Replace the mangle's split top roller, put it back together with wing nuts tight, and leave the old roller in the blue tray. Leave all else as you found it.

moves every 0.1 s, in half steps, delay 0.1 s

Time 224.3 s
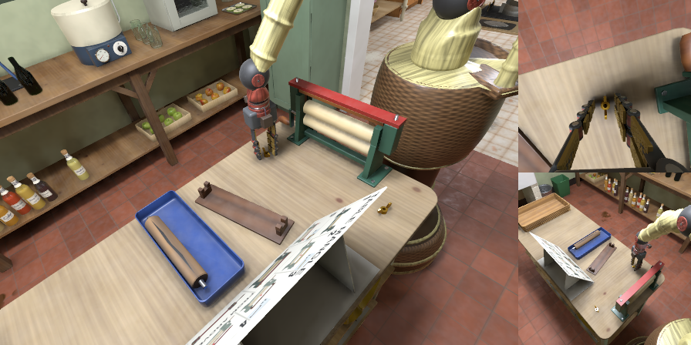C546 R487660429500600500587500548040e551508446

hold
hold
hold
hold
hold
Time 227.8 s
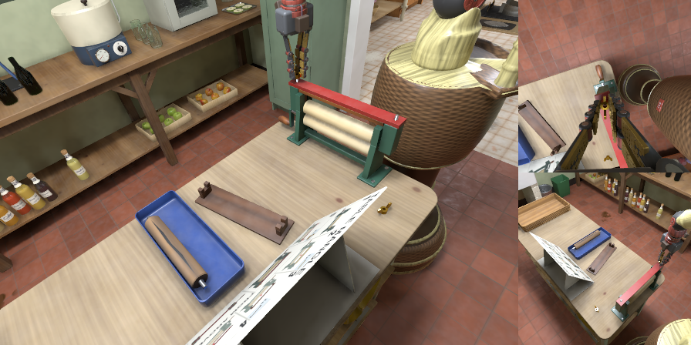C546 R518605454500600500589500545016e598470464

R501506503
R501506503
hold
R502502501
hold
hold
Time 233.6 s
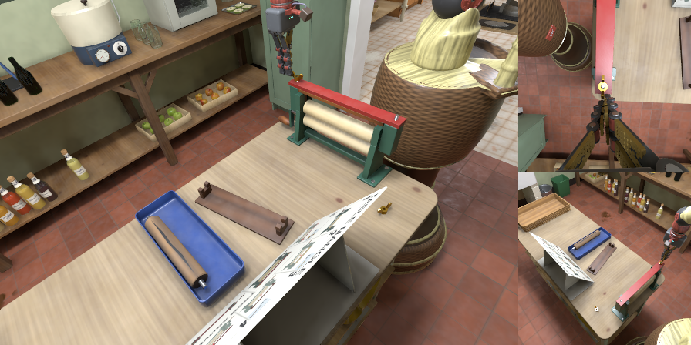C546 R512604462500600499432500427000e595471467

R578498453
R553498425
R506498422
R467500436
R433500475
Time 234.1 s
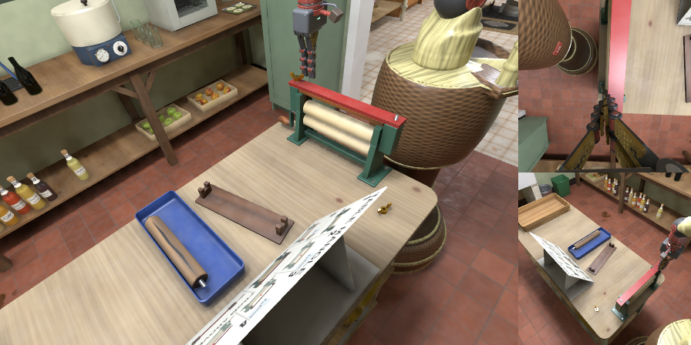C546 R526604450499600501432500427000e605468464

R419498514
R430496556
R460496579
R502496579
R542496561
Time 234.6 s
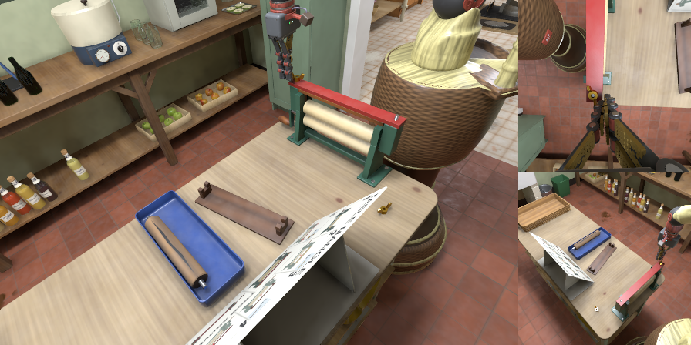C546 R510605456501600500432500427000e592472464

R573496521
R587498481
R570498444
R542498421
R495500424
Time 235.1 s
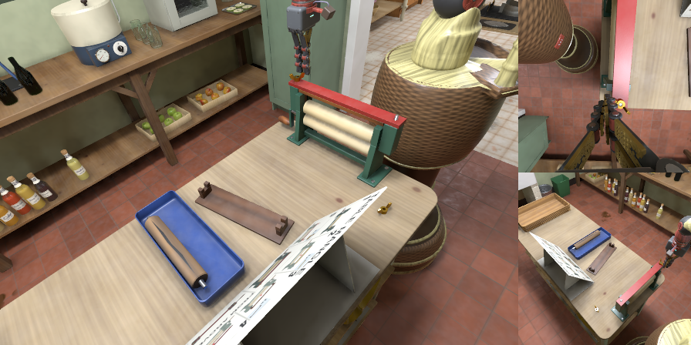C546 R525605458499600500432499427000e605468466

R456500444
R427500485
R419498527
R437496565
R469496583
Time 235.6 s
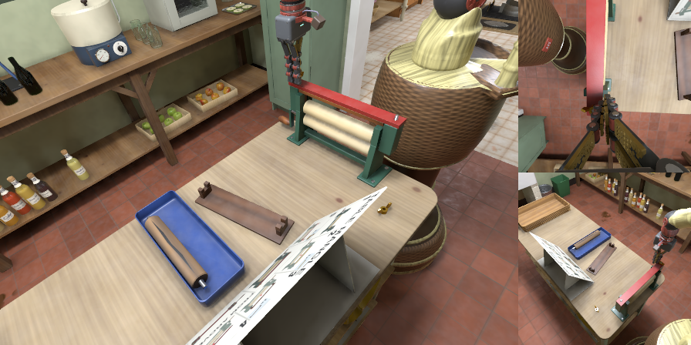C546 R514605448501600501432501427000e594471462

R516496577
R554496552
R580496508
R584498470
R563498435
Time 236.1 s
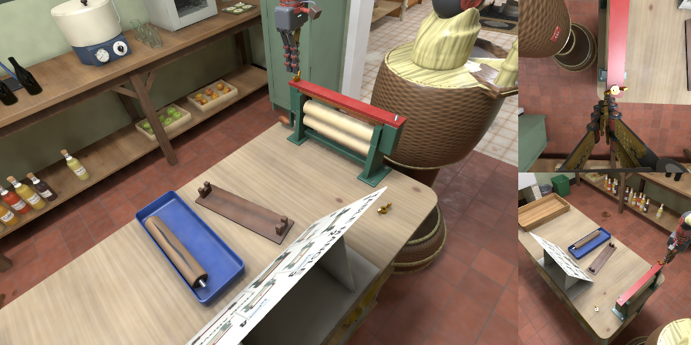C546 R518605463500600499432499427000e600469467

R528498419
R482500430
R445500456
R426500500
R428498536
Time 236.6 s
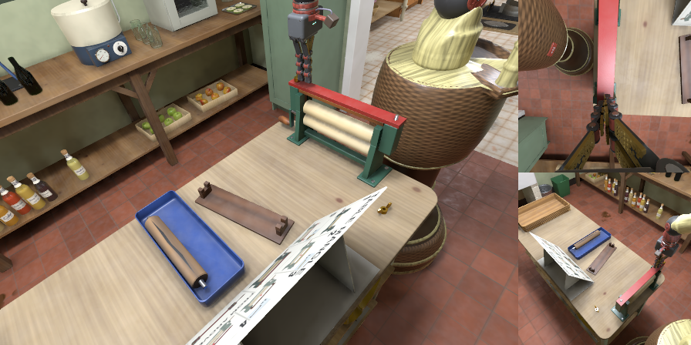C546 R522605447500600501432501427000e600470462

R457496538
R487494519
hold
hold
R504482501500500500540
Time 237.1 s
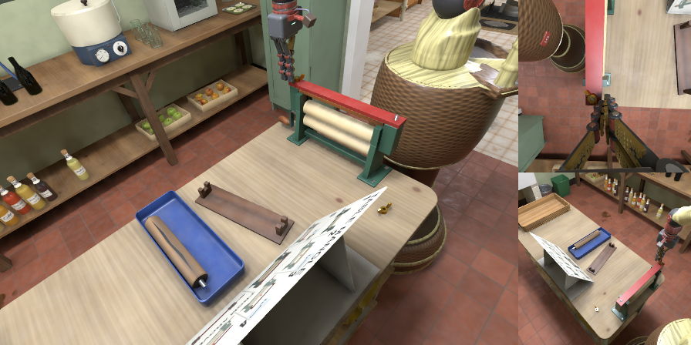C546 R511605452500600500432500427000e593472463

R503468503500498500540
R509466505500480500540
R516476508500460500540
R522486510500442500540
R523494512500434500540
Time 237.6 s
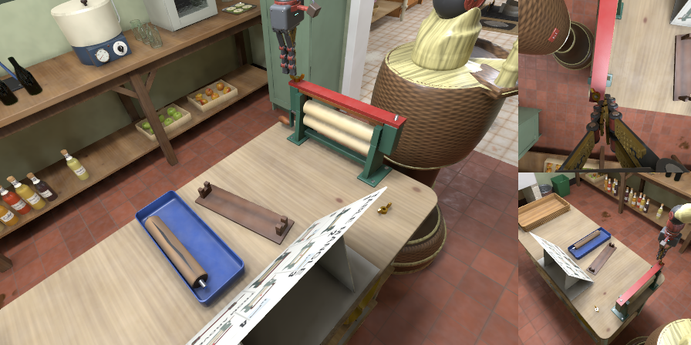C546 R513600452500600500443500418000e598470464

R521500512500440500540
R516506508498454499540
R511518506498474499532
R505526504
R501530503
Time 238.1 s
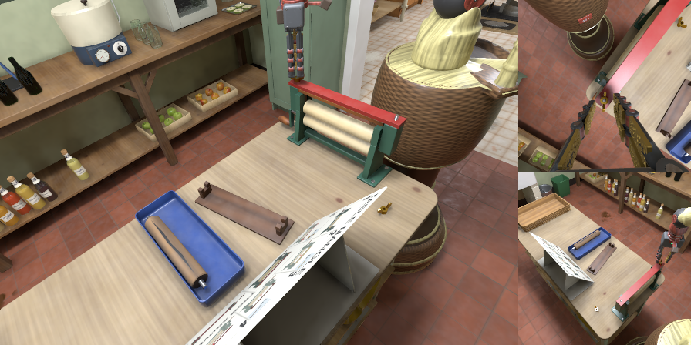C546 R518601454500600500485500401042e600469465

R502524501
R502512501
R504502501
hold
hold
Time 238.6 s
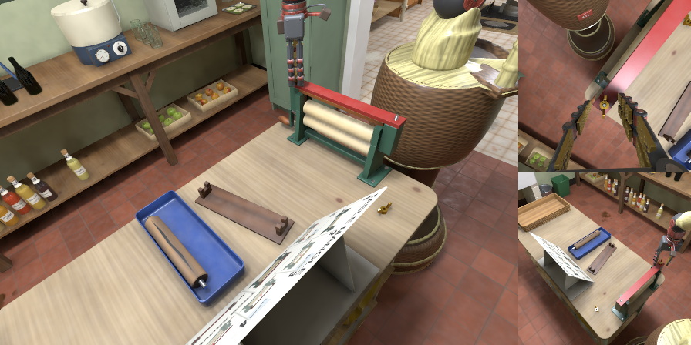C546 R518607454500600500486500401056e597471464

R501496503500500500460
R501496503500500500460
R501498503500500500460
hold
hold
R502496501500500500460
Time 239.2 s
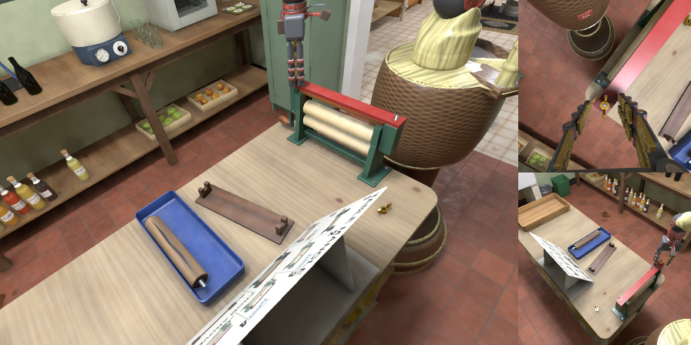C546 R518607454500600500486500401054e597471464

R502496501500500500460
R502496501500500500460
hold
hold
hold
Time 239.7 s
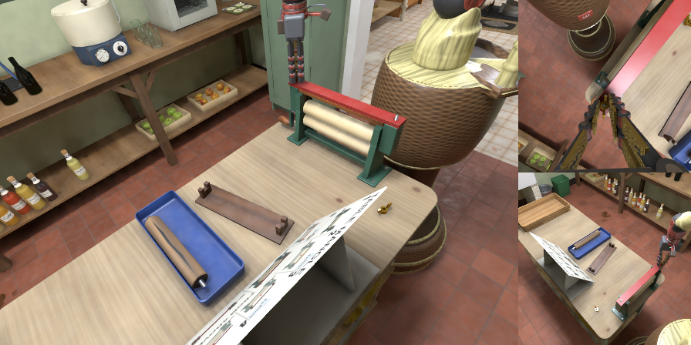C546 R518607454500600500486500401017e597471464

hold
hold
hold
R502496501499506502500
R500496500499538502500
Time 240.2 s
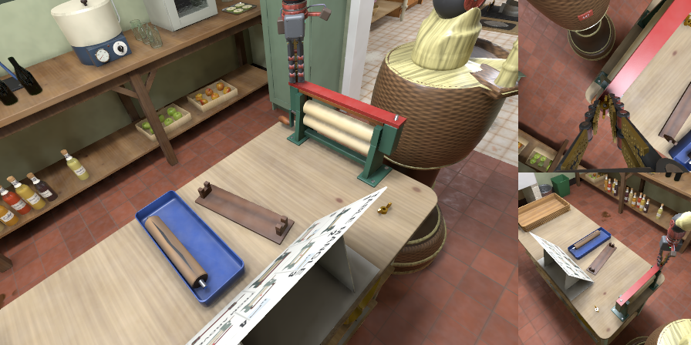C546 R518607454500600500486500401016e597471464

R500496500500574500500
R500496500500590500500
R500496500502594501500
R500496500502596501500
R499496502502596501500
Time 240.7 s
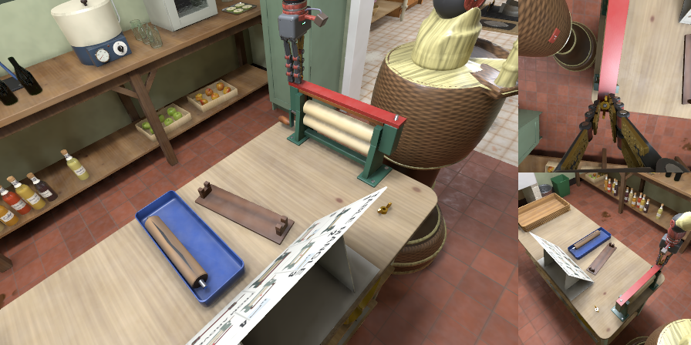C546 R518607454500600500432500427016e597471464

R499496502500594500500
R499496502500594500500
R499496502502592501500
R499496502501590503500
R501496504501582503500
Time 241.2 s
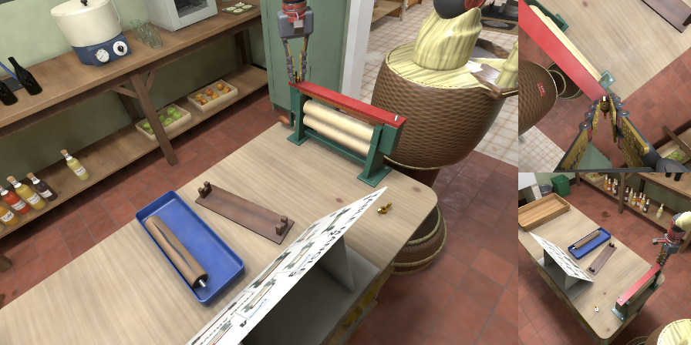C546 R518607454501600500400501502017e597471464

R501496504500572500500
R501496504500562500500
R501496504499552502500
R503496503499534502500
hold
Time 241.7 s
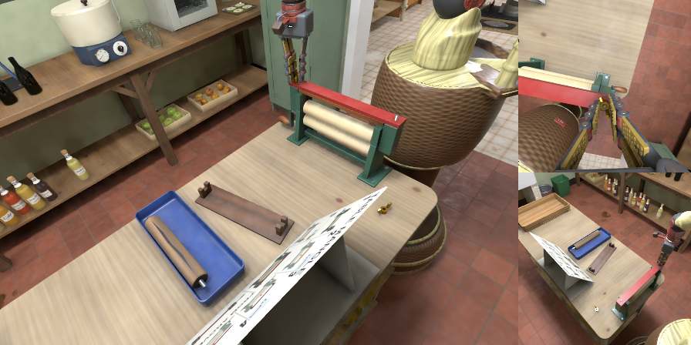C546 R518607454501600500418501558017e597471464

R503496503501508503500
hold
hold
R503496503501506503534
hold
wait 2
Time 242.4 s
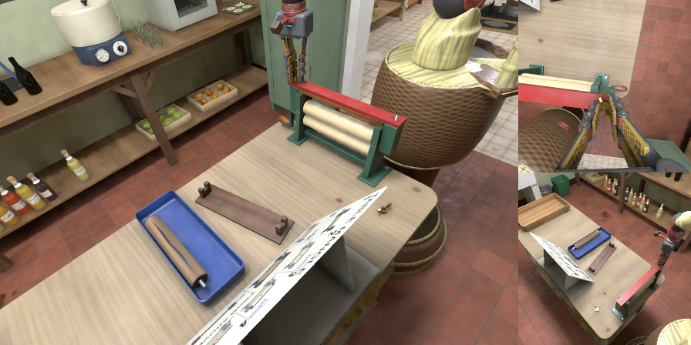C546 R517607454501600499421501561017e597471464

hold
hold
hold
hold
R501498503
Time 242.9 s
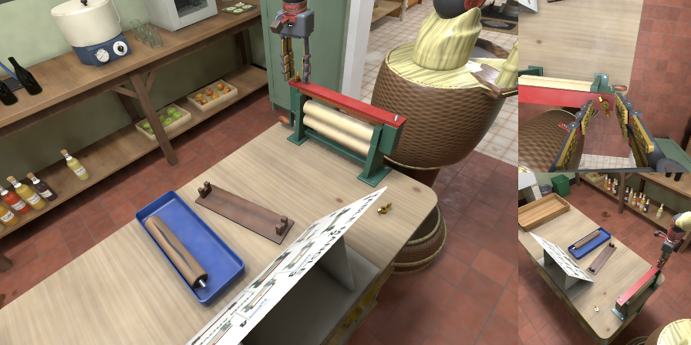C546 R518607454500600500423500563049e597471464

hold
R501494503
R502472501
R503450499500498500500
R501438484500488500500
R500442462500472500500
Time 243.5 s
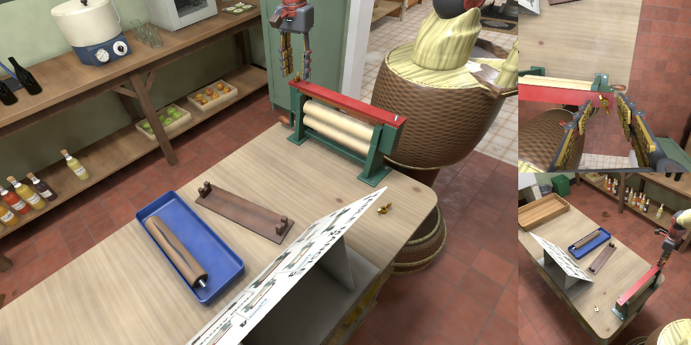C546 R518602454500600500422500563051e600469464

R499466430500450500500
R504496404498432499500
R511524389499424497500
R515536389498420499500
R523546391498418499500
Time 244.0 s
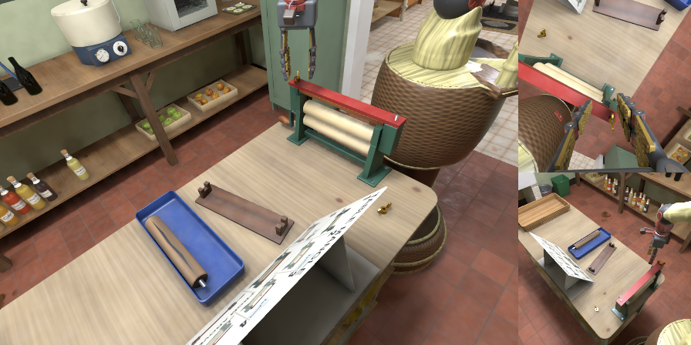C546 R518596434500600500402500521051e601469459

R530548396498418499500
R536552402498418499500
R539556406496418499500
R547560408496418499500
R552562410496420499500
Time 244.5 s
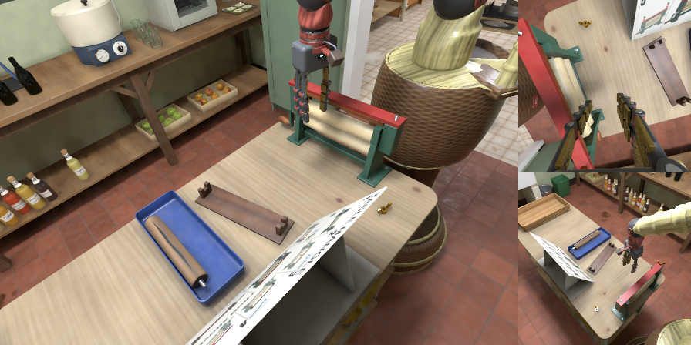C546 R525610406500600501414501449051e594474446

R557562414496420501500
R562564420496420499500
R569564424498422499500
R574566428498422499500
R577566431496424499500
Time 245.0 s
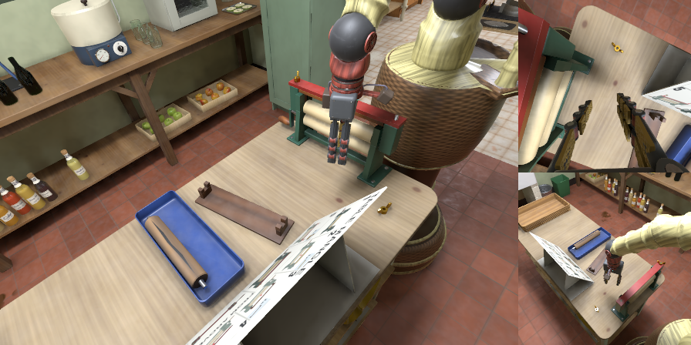C546 R539627383500600501470501405051e592481431

R580562434496426499500
R579560443496430499500
R575554450496436499500
R559544465498452499500
R541530478498466499500
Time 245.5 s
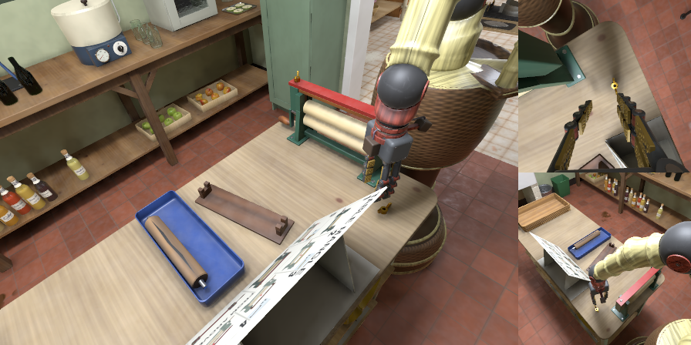C546 R559643365500600501534501406051e595490416

R522512491
R509502499498494499500
hold
hold
R506524502498502499488
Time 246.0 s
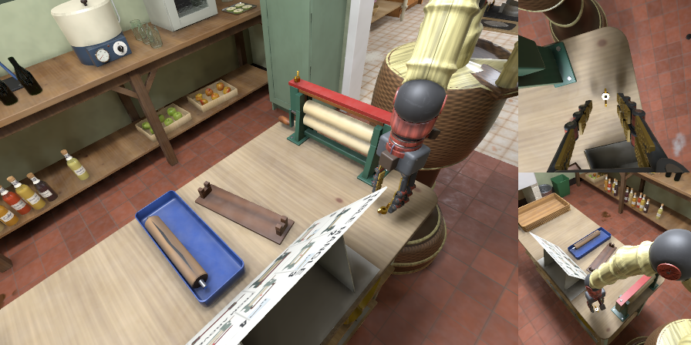C546 R564648362499600500549501413051e597492412

R508550503500504500500
R508558503
R502546501
R501524503
R502506505498500499500
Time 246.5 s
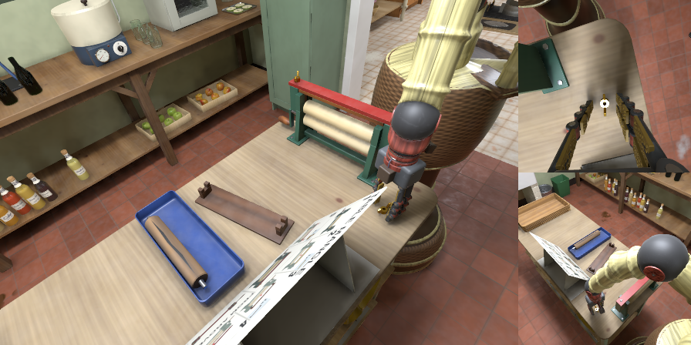C546 R565659361500600501547501412044e594499406

hold
hold
hold
hold
hold
hold
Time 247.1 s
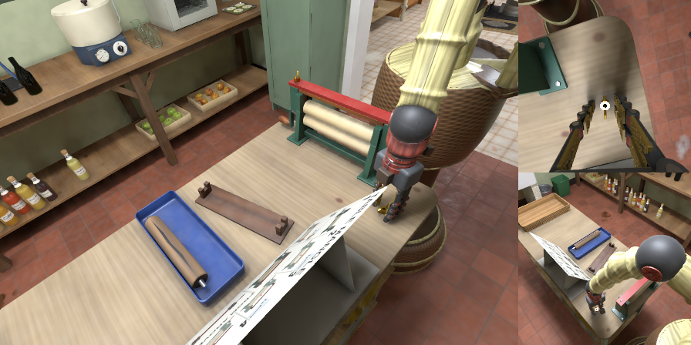C546 R565660362500600500547500412039e593500406

R501494503
hold
hold
hold
R502496501500500500460
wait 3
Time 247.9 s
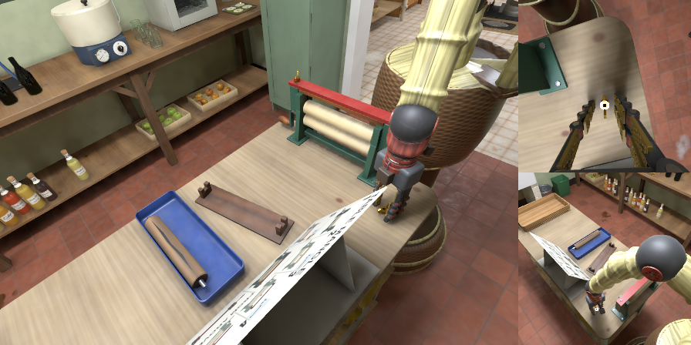C546 R565659362500600500547500412039e593500406

hold
hold
hold
hold
hold
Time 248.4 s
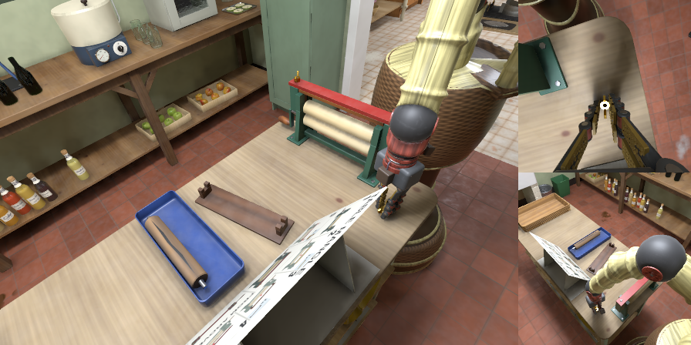C546 R565659362500600500547500412017e593500406

hold
R501484503
R501464503
R501434504499496502500
R502406507500492500500
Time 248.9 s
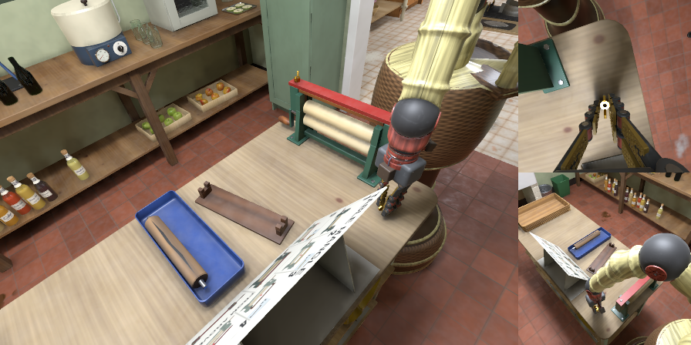C546 R565655362500600500547500412017e594498408

R503386510500484500500
R504378514501474498500
R504378518501460498500
R506380525503446499500
R509388535503430499500
